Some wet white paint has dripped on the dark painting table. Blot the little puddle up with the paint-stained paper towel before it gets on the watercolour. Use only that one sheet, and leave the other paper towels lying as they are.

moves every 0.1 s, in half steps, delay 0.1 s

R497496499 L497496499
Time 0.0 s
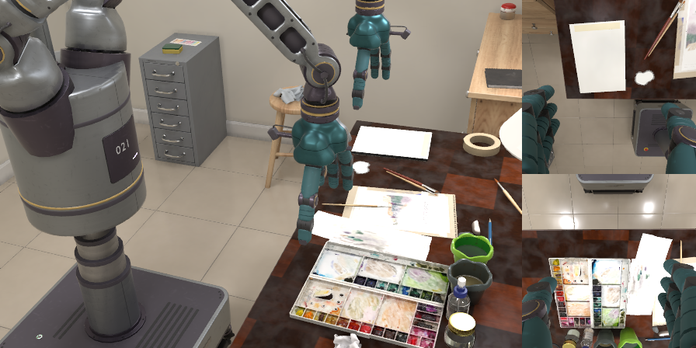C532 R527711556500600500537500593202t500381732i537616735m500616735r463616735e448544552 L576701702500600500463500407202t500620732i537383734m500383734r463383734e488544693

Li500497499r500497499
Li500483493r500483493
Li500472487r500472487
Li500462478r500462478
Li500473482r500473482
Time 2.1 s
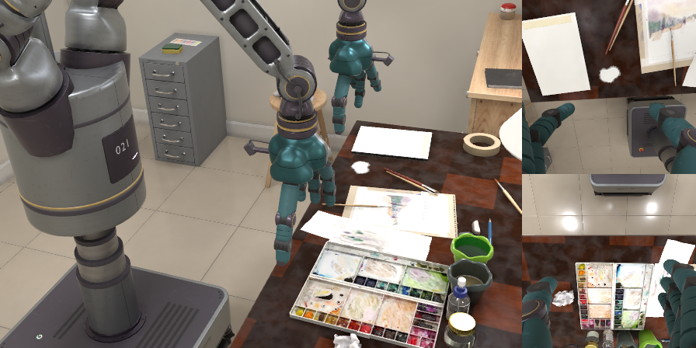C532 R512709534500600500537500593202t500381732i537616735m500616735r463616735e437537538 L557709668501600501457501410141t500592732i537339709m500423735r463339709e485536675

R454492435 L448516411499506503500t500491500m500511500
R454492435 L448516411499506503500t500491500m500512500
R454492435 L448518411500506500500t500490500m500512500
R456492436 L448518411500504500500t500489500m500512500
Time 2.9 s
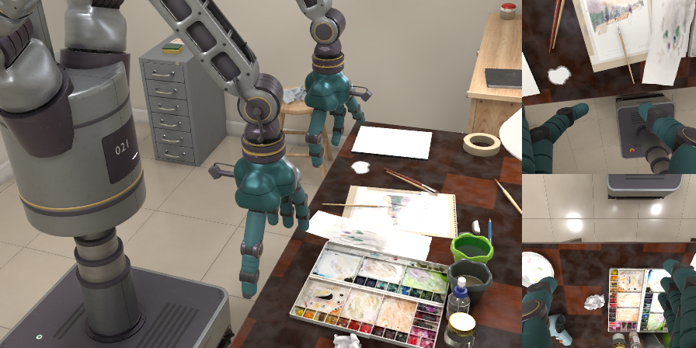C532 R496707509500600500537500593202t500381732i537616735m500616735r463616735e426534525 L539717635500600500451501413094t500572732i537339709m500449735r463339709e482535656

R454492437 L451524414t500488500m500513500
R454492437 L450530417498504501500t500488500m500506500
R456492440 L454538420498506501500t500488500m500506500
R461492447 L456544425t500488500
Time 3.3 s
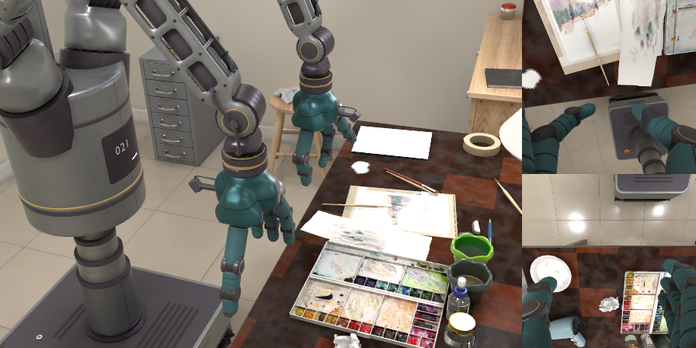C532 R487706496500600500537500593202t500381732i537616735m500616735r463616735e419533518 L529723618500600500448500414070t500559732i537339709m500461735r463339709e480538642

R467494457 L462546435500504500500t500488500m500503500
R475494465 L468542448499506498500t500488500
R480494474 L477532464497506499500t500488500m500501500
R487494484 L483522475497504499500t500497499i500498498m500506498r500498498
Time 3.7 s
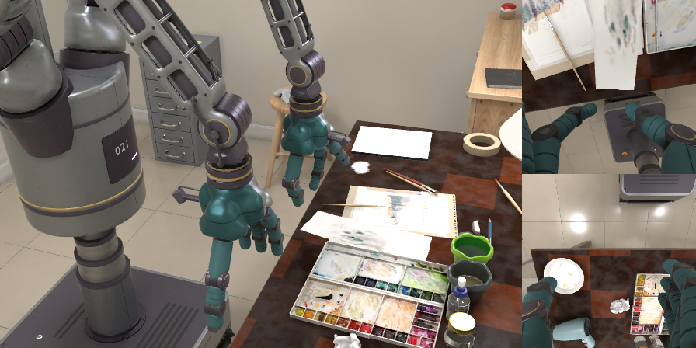C532 R481706487500600501537499593202t500381732i537616735m500616735r463616735e413533513 L522733605500600501445501416053t500546732i537339709m500464735r463339709e479544629

R491494493 L491510489497502499500t500492497i500502502m500516495r500502502
Lt500496500i500497497m500499500r500497497
R498496501 Lt500494499i500498498m500503499r500498498
Lt500501501i500495495m500491503r500495495
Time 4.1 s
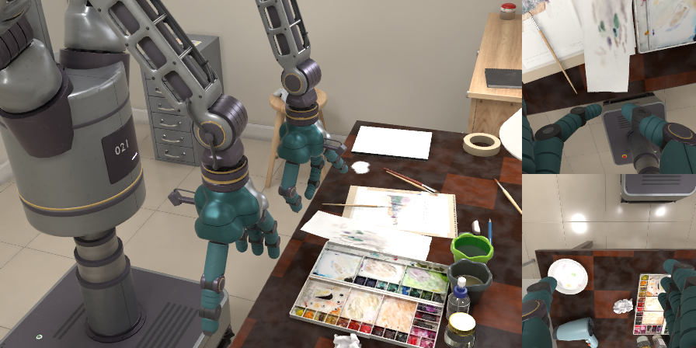C532 R480705485500600500537500593202t500381732i537616735m500616735r463616735e412532512 L521735602500600500444501417040t500538731i537340711m500470733r463340711e479547626

Lt500500501i500494495r500494495
hold
Li500495496r500495496
R498494505e511504506 Li500499499r500499499
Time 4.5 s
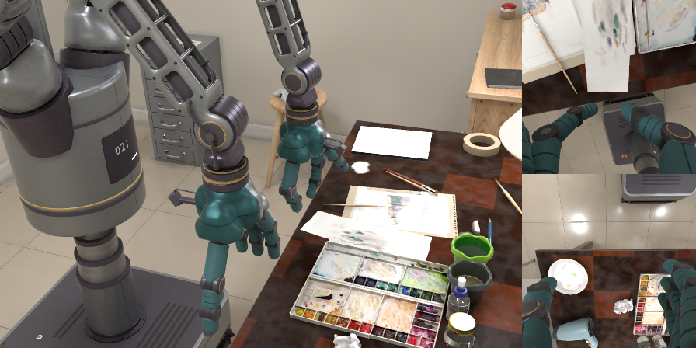C532 R480705485500600500537500593202t500381732i537616735m500616735r463616735e412533512 L521735602500600500444500417044t500538732i537336707m500466735r463336707e479547627

R499492507 L498494505m500499500
hold
Lr500498498
hold
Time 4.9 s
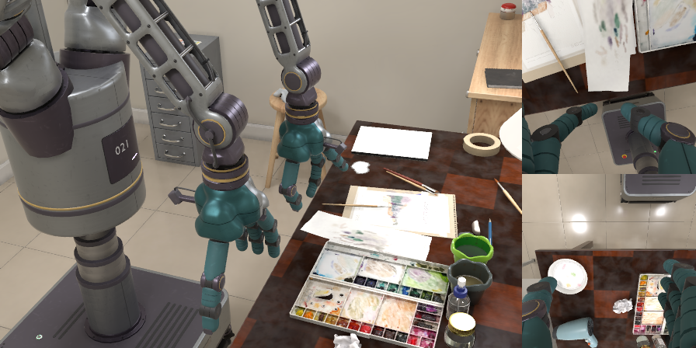C532 R480705486500600500537500593202t500381732i537616735m500616735r463616735e412532513 L521735603500600500444500417045t500538732i537338709m500465735r463338709e479546627

Li500497497
L501498502
L503500501
L507506497
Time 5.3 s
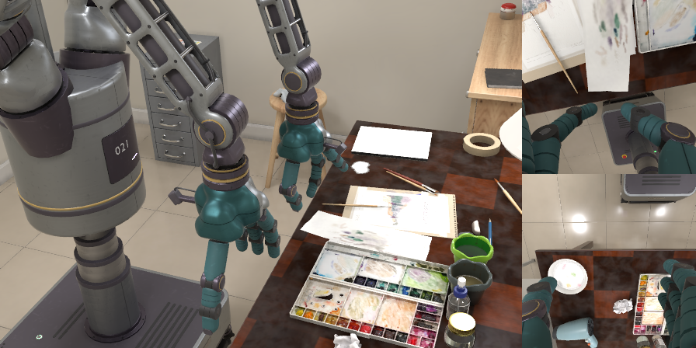C532 R480705486500600500537500593202t500381732i537616735m500616735r463616735e412532513 L521735603500600500444500417045t500538732i537339709m500465735r463338709e479547627

L516516491i500496496
L524526484
L525534483
L524536484
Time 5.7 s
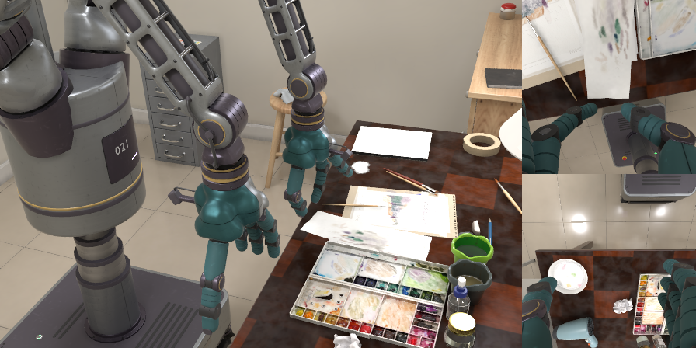C532 R480705486500600500537500593202t500381732i537616735m500616735r463616735e412532513 L525740600500600501444500417045t500538732i537339709m500465735r463338709e482553625

L516530491
L506522498
hold
L498502501
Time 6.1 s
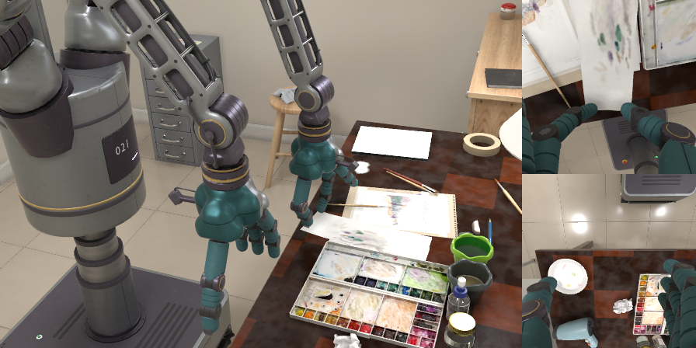C532 R480705486500600500537500593202t500381732i537616735m500616735r463616735e412532513 L527746598499600501444500417045t500538732i537339710m500465735r463338709e484558623

hold
hold
hold
hold
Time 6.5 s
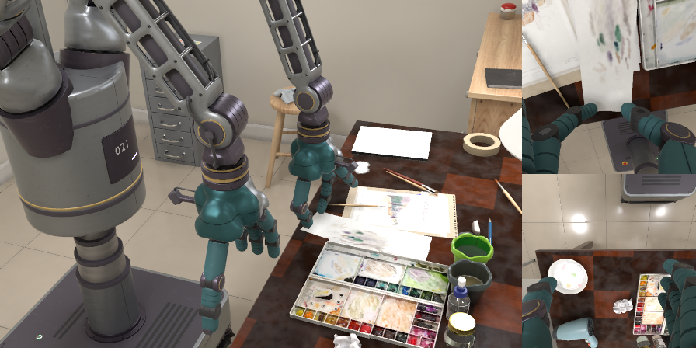C532 R480705486500600500537500593202t500381732i537616735m500616735r463616735e412532513 L527746598500600500444500417045t500538732i537339710m500465735r463338709e484558623

L499498503
L497502503
L497504503
L499504503
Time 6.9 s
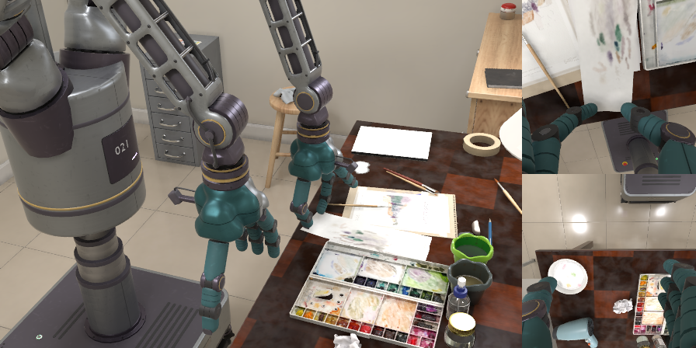C532 R480705486500600500537500593202t500381732i537616735m500616735r463616735e412532513 L527747598500600500444500417045t500538732i537339710m500465735r463338709e484559623

L501502502
hold
hold
L498498501
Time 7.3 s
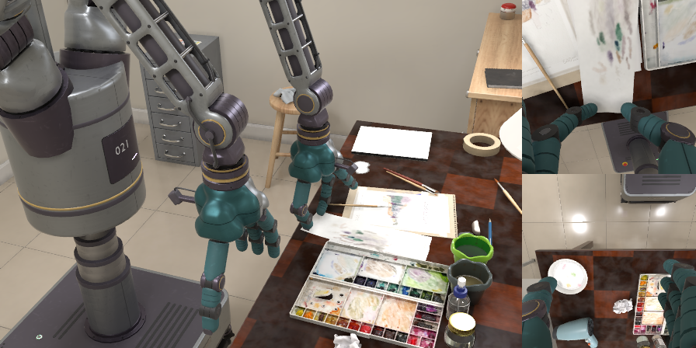C532 R480705486500600500537500593202t500381732i537616735m500616735r463616735e412532513 L527747598500600500444500417045t500538732i537339710m500465735r463338709e484560623

hold
hold
hold
L499498503
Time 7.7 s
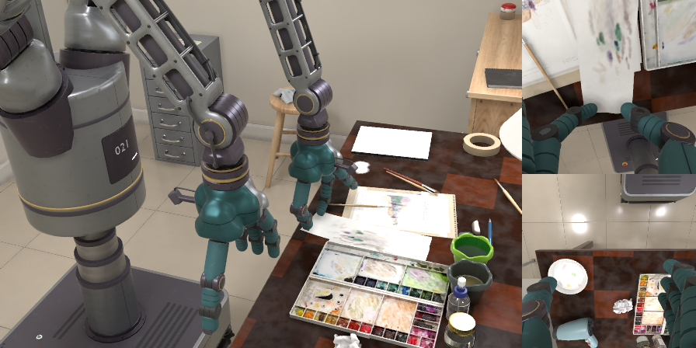C532 R480705486500600500537500593202t500381732i537616735m500616735r463616735e412532513 L527747598500600500444500417045t500538732i537339710m500465735r463338709e484560623

L499500503
L499502503
hold
hold
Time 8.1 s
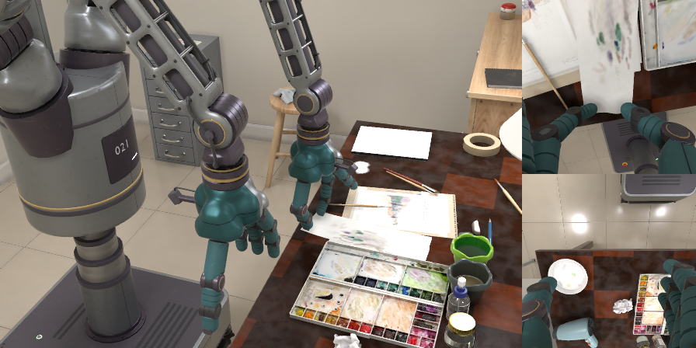C532 R480705486500600500537500593202t500381732i537616735m500616735r463616735e412532513 L527748598500600500444500417045t500538732i537339710m500465735r463338709e484560623

Lt500496500i500497497m500504500r500498498
Lt500495500m500505500
hold
Lt500495500m500505500
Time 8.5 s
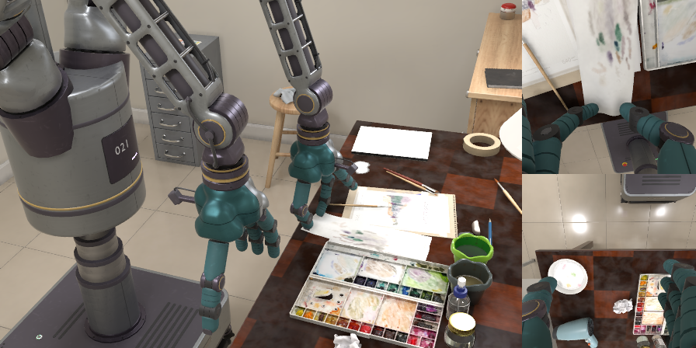C532 R480705486500600500537500593202t500381732i537616735m500616735r463616735e412532513 L527748598500600500444500417037t500534732i537340711m500469734r463339710e484560623

Lt500495500m500505500
hold
L500502504t500496500m500505500
Lt500496500m500504500
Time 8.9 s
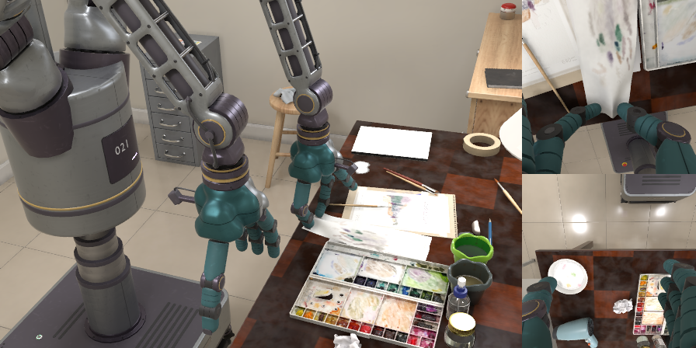C532 R480705486500600500537500593202t500381732i537616735m500616735r463616735e412532513 L527748598500600500444500417028t500530732i537340711m500474734r463339710e484560623

Lt500496500m500504500
Lt500496500m500504500
Lt500496500m500504500
Lt500496500m500504500
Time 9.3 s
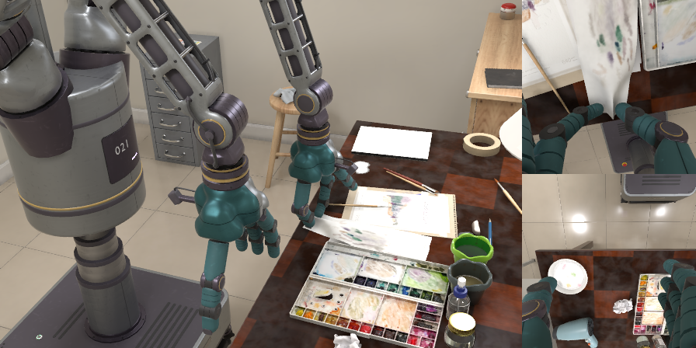C532 R480705486500600500537500593202t500381732i537616735m500616735r463616735e412532513 L527748598500600500444500417019t500526731i537340711m500478734r463339710e485560624

Lm500504500
Lt500496500m500504500
Lm500504500
Lt500497501m500504501
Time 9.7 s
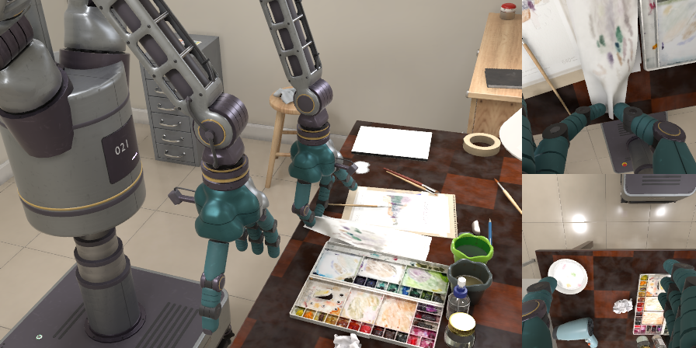C532 R480705486500600500537500593202t500381732i537616735m500616735r463616735e412532513 L527748598500600500444500417011t500522731i537340711m500483734r463339710e485560624

Lt500497501m500504501
L500504504t500496500m500504500
Lt500495500m500506500
L500502504t500499500m500506500
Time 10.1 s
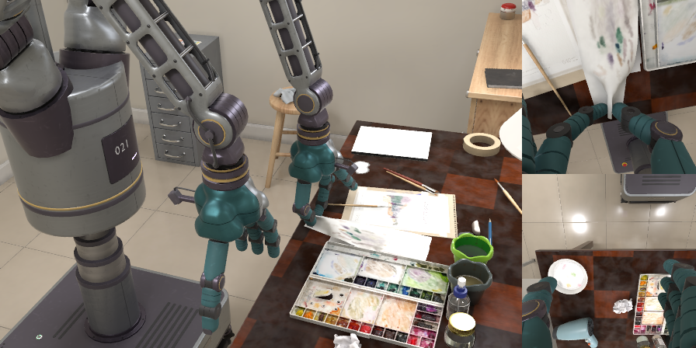C532 R480705486500600500537500593202t500381732i537616735m500616735r463616735e412532513 L527748598500600500444500417004t500519732i537340711m500487735r463339710e484560624

Lt500501500
Lm500506500
Lt500497499i500496497m500505498r500498498
L496502502t500493498i500501500m500509496r500502501
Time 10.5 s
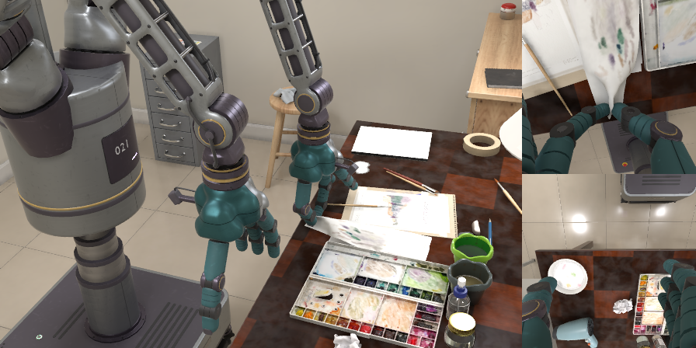C532 R480705486500600500537500593202t500381732i537616735m500616735r463616735e412532513 L528747598500600500444500417000t500520732i537340711m500492735r463339710e484560624

Lt500489496i500507505m500513493r500507506
Li500510508r500510508
Lt500490497i500510508r500509506
Li500510507r500508506
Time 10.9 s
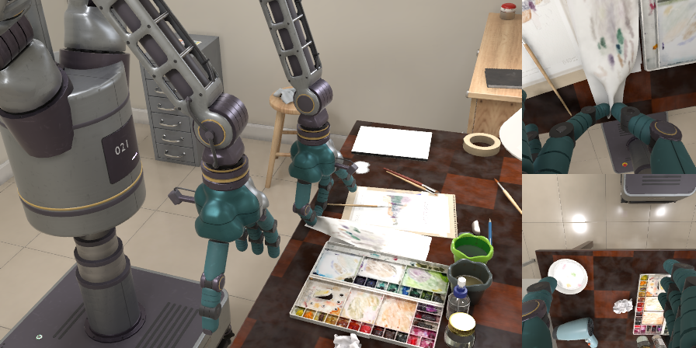C532 R480705486500600500537500593202t500381732i537616735m500616735r463616735e412532513 L527748598500600500444500417000t500519731i537347715m500491734r463349718e484560623

Li500511507r500508505
Li500511507r500509506
Li500511507r500505503
Li500511506r500505503
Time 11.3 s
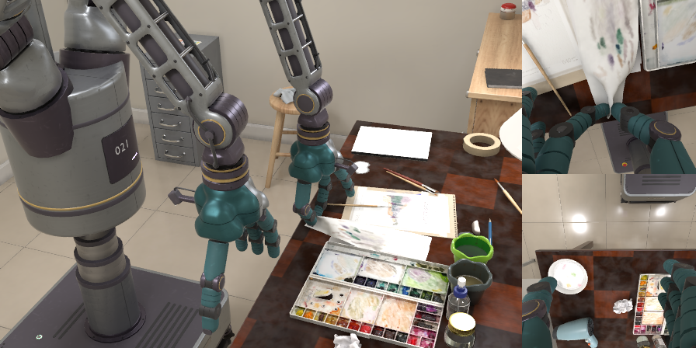C532 R480705486500600500537500593202t500381732i537616735m500616735r463616735e412532513 L527747598500600500444500417000t500518732i537361725m500490735r463361726e484560623

L499496503i500510505
L499490503i500507504r500504502
L500476500i500507503
L501462497i500506502r500503501
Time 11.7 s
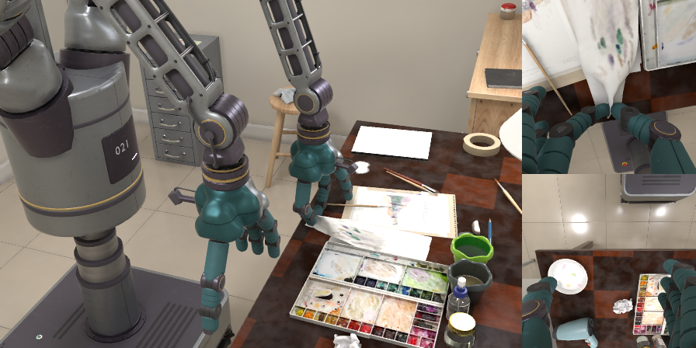C532 R480705486500600500537500593202t500381732i537616735m500616735r463616735e412532513 L527747598500600500444500417000t500518732i537371730m500490735r463364728e484559623

L504450494i500503501r500504502
L507446491i500501500r500504502
L516440480r500505502
L523440471
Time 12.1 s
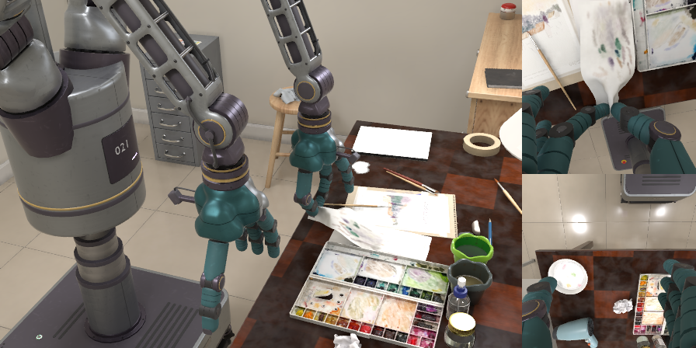C532 R480705486500600500537500593202t500381732i537616735m500616735r463616735e412532513 L529736595501600500444500417000t500518732i537376732m500490735r463370730e480551624

L530438464r500503501
L535440459r500504501
L538440456
L537440454r500503501
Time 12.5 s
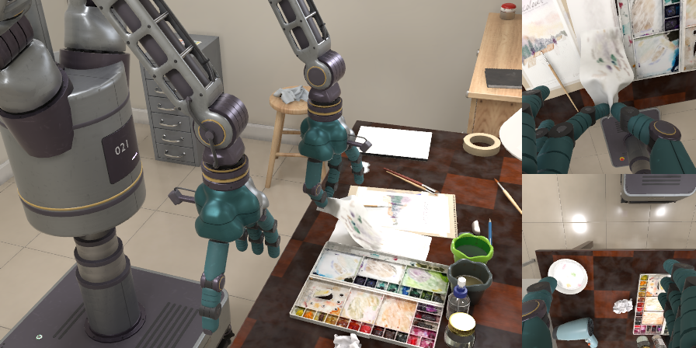C532 R480705486500600500537500593202t500381732i537616735m500616735r463616735e412532513 L535725588500600500444500417000t500518732i537376732m500490735r463374732e478548623

L538440456
L539440458
L540444460
L540448462
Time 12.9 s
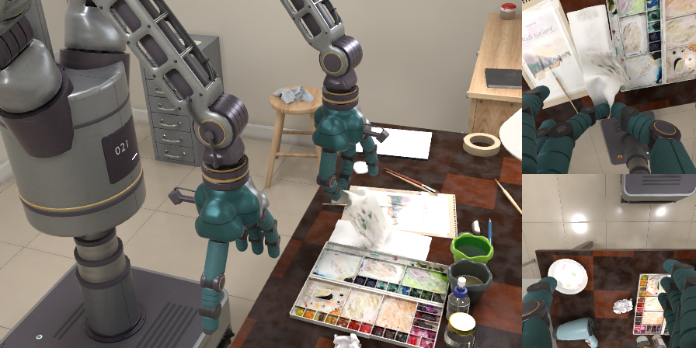C532 R480705486500600500537500593202t500381732i537616735m500616735r463616735e412532513 L544713578500600500444500417000t500518732i537376732m500490735r463376732e476547621

L543450463
L544450465
L544452465
L542452465
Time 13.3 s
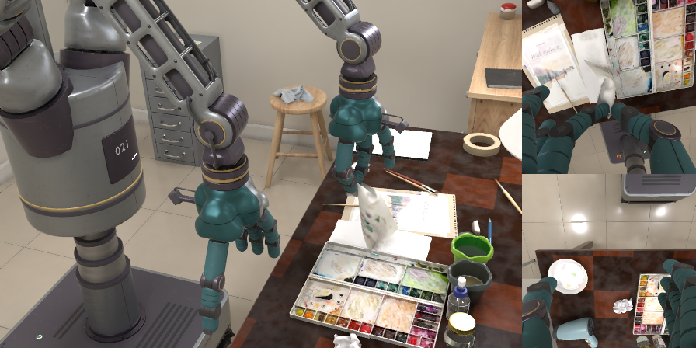C532 R480705486500600500537500593202t500381732i537616735m500616735r463616735e412532513 L551704571500600501444500417000t500518732i537376732m500490735r463376732e476548619

L540452466
L540452466
L533460471
L528468478
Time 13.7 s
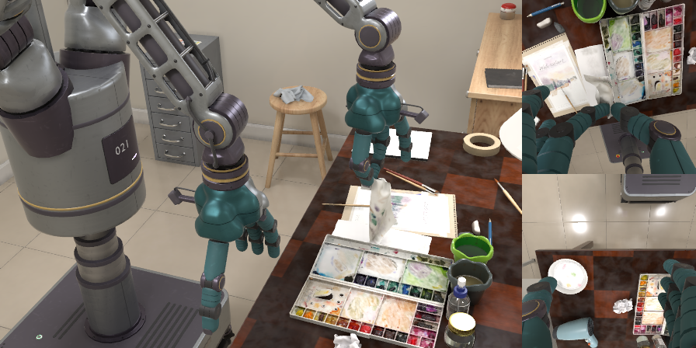C532 R480705486500600500537500593202t500381732i537616735m500616735r463616735e412532513 L559695564500600501444500417000t500518732i537376732m500490735r463376732e477552617

L520476485
L513482490
L505490496
L500494500
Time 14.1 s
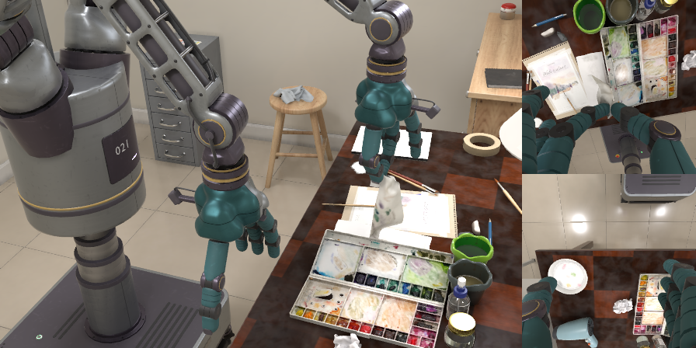C532 R480705486500600500537500593202t500381732i537616735m500616735r463616735e412532513 L563691560500600501444500417000t500518732i537376732m500490735r463376732e478556616

hold
hold
hold
hold
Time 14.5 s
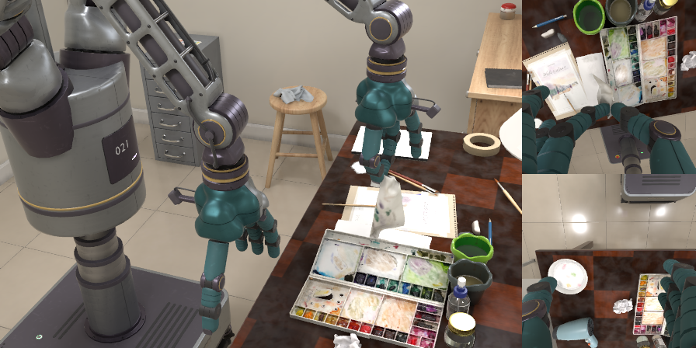C532 R480705486500600500537500593202t500381732i537616735m500616735r463616735e412532513 L563691560500600500444500417000t500518732i537376732m500490735r463376732e478556616

hold
L497498497
L494502492
L487508479
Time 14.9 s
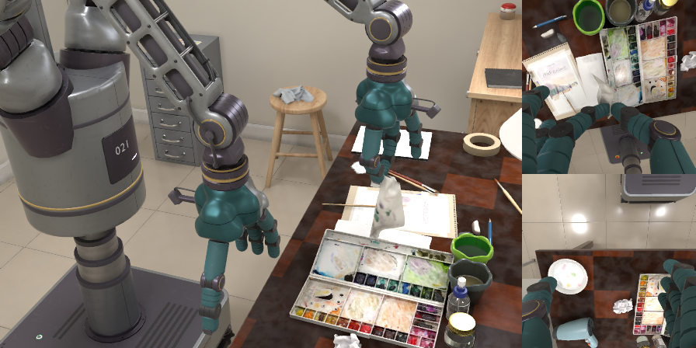C532 R480705486500600500537500593202t500381732i537616735m500616735r463616735e412532513 L563691559500600500444500417000t500518732i537376732m500490735r463376732e478556616

L484512472
L478516463
L479520459
L475522456
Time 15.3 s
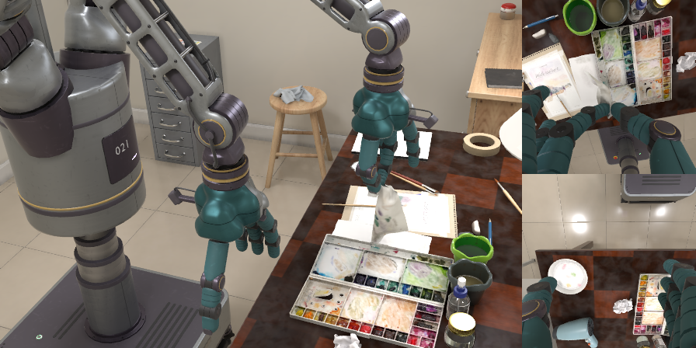C532 R480705486500600500537500593202t500381732i537616735m500616735r463616735e412532513 L560694553500600500444500417000t500518732i537376732m500490735r463376732e477559612

L477522455
L477522455
L478522457
L479524459
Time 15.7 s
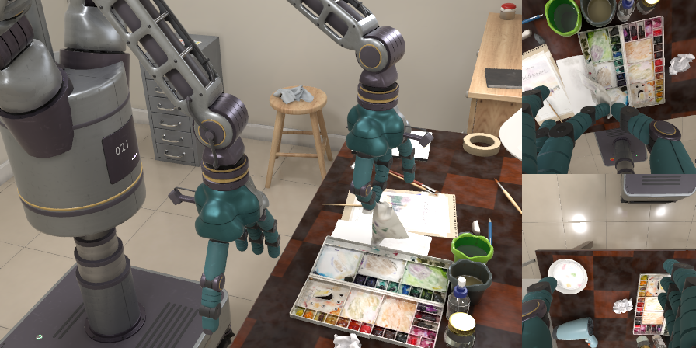C532 R480705486500600500537500593202t500381732i537616735m500616735r463616735e412532513 L556700544500600501444501417000t500518732i537376732m500490735r463376732e475564606

L479524459
L478526457
L478526457
L482524462
